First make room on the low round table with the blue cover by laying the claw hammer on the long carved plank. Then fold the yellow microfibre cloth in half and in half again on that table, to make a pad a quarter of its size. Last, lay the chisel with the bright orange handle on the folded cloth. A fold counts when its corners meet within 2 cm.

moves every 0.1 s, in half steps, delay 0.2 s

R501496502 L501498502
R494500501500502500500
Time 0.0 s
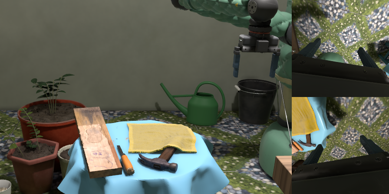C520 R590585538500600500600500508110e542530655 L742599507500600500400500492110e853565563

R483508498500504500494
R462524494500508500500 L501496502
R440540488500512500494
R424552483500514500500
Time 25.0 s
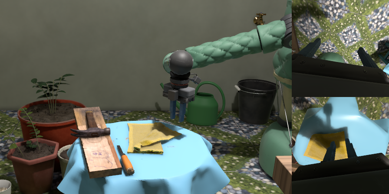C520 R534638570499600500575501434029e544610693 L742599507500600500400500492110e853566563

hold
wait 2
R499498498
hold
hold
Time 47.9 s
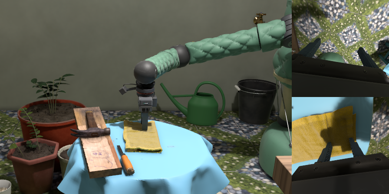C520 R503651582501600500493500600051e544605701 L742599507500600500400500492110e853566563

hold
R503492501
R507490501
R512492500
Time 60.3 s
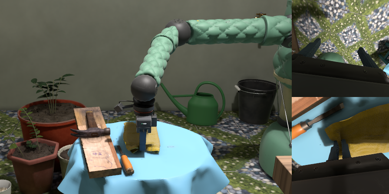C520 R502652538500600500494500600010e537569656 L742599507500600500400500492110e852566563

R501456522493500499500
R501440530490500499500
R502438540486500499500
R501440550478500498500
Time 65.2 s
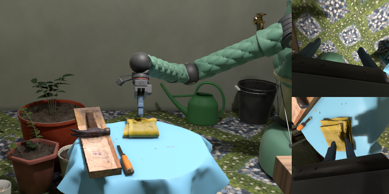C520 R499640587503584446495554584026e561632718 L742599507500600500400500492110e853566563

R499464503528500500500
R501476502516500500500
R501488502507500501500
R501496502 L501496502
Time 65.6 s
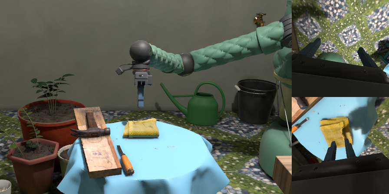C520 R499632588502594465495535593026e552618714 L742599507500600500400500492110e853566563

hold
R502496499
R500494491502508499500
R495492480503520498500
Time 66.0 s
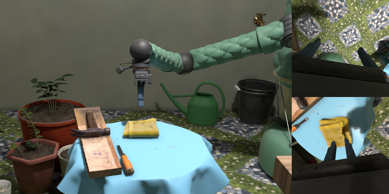C520 R499632587502594466495534594026e552618713 L742599507500600500400500492110e853566563

R494490469506530494500
R491492464508536493500
R490492458509536495500
R489492453507536496500e474462450
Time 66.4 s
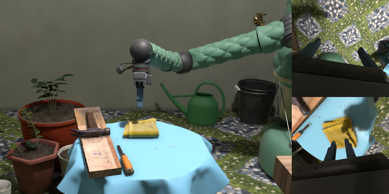C520 R498631582500595470514530594026e549614708 L742599507500600500400500492110e853566563

R488496447507536496500
R485498442508538493500
R486500439508538493500
R486502439509538495500
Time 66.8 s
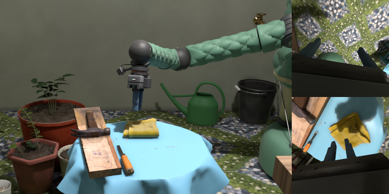C520 R495631570496597476539523589026e544607697 L742599507500600500400500492110e853566563

R488502438509538495500
R488502438509538495500
R489500440508538493500e479426422
R488502438508538493500e482414423
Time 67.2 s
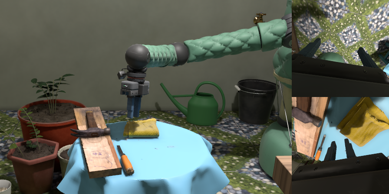C520 R492633557495599484563516576026e539597683 L742599507500600500400500492110e853565563

R489502440509538495500
R489502440509538495500
R489500440508538493500
R487504441506536494500
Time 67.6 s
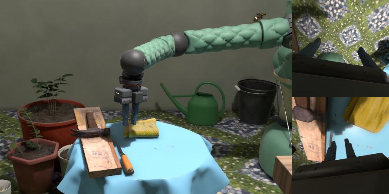C520 R490634544496600492582508556026e537579667 L742599507500600500400500492110e853566563

R487508436507534496500
R488510435507532496500
R493508447505524497500e534416375
R494508462502516499500e530446400
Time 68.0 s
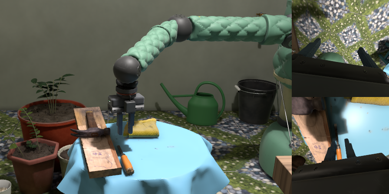C520 R486637531499600499594501534026e539558645 L742599507500600500400500492110e853566563

R497502483500508500500e518480443
Re510496469
L501496502
hold
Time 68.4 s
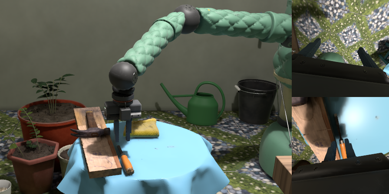C520 R485639525500600500596500527026e543551634 L742599507500600500400500492110e853565563

R502496503
R503504505 L501498502
R504514507500502500500
R505524509
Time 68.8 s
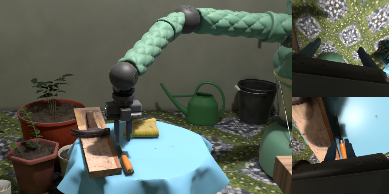C520 R486639525500600500596500527026e543551634 L742599507500600500400500492110e853565564

R506526506500502500500
R505526504500502500500
R502522503e511500471
R502520503e513492467
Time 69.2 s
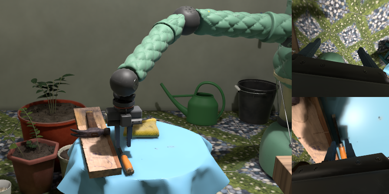C520 R486646526500600500597500525026e543553633 L742599507500600500400500492110e853565564

R502518503e512494465
R502516503e512500468
R502514503
R502506503
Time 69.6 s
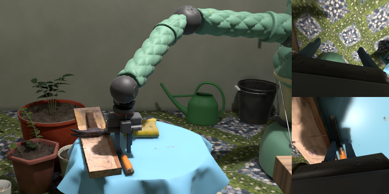C520 R486651526500600500597500525026e544551631 L742599507500600500400500492110e853566564

hold
hold
R504494502500500500474
hold
hold
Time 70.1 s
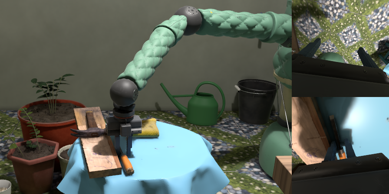C520 R486652526500600500597500525026e544552630 L742599507500600500400500492110e853566564

hold
hold
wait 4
R502482503
R505466504
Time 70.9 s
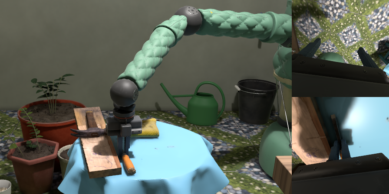C520 R486652526500600500597500525009e544552630 L742599507500600500400500492110e853566564

R508444507
R511430512
R515432526500502500500e485514546
R513448543500504500500e479542567
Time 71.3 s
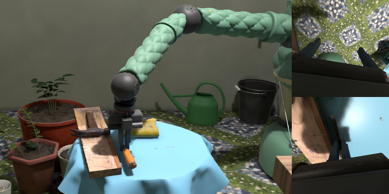C520 R488644527500600500597500525009e543550635 L742599507500600500400500492110e853566564

R516472565e474574588
R518484577499504498500e478596595
R521492585499506498500e486606597
R523494597500508500500e496610594
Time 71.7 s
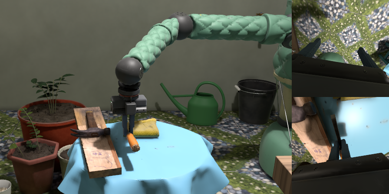C520 R490637538500600500597500523009e537567655 L742599507500600500400500492110e853566564

R523496609503508501500e506604600
R525494608502506499500e513596592
R524496611502506499500e518586589
R525494608502508499500e522574584
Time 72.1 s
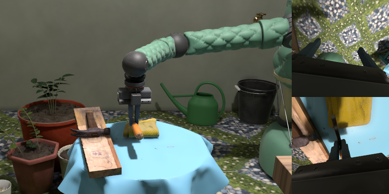C520 R495636559499600499598501517009e538591677 L742599507500600500400500492110e853566564

R523496604502508499500e524562578
R520502592500506500500e523550570
R517514571500504500500e520536555
R511532544
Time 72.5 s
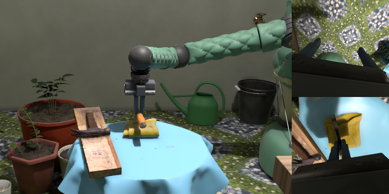C520 R499636580499600499599501512009e543606695 L742599507500600500400500492110e853566563

R507542524
R504540511
R502526503499500498500
R501518502
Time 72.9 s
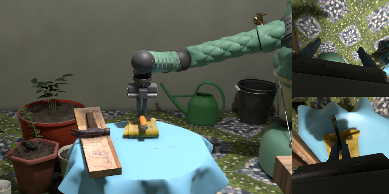C520 R500644586499600500599501511009e546611702 L742599507500600500400500492110e853566563

R501512502
R501504502
hold
hold
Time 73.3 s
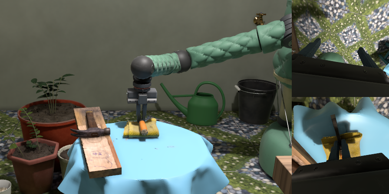C520 R500647586500600500599500511009e547612702 L742599507500600500400500492110e853566563

R500496500500500500511
hold
hold
R503496501
R503496501500500500506
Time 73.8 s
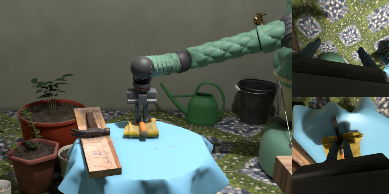C520 R500647586500600500599500511020e547612702 L742599507500600500400500492110e853566563

hold
R501492502
R501482502
R501466502
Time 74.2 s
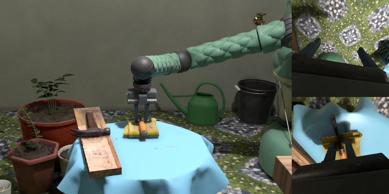C520 R500647586500600500599500511026e547612702 L742599507500600500400500492110e853566563

R501448502
R505434504500500500506e492480493
R509428508
R518422515500500500520
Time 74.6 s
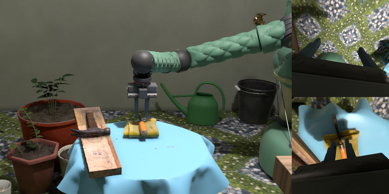C520 R500638587500600500599500511026e546610701 L742599507500600500400500492110e853566563

R527412524
R532408528500500500510e496484509
R533410530e492464518
R530426524501500502504e492464514
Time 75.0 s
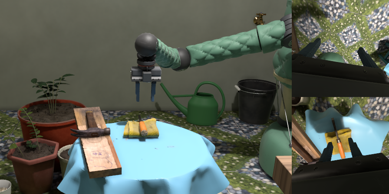C520 R505621591500600499599500511056e545609703 L742599507500600500400500492110e853566563

R521448516
R510470510
hold
R502494503
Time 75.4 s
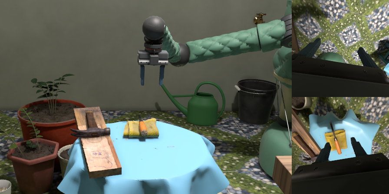C520 R509610594499600500599501511060e545605705 L742599507500600500400500492110e853566563

hold
hold
hold
hold
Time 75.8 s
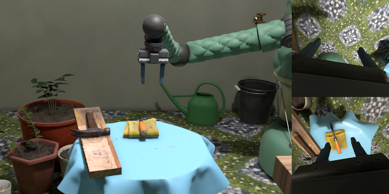C520 R510610595499600500599501511060e545605705 L742599507500600500400500492110e853566563

hold
hold
hold
hold
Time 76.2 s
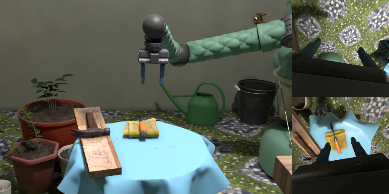C520 R510610595499600500599501511060e545605705 L742599507500600500400500492110e853566563

done
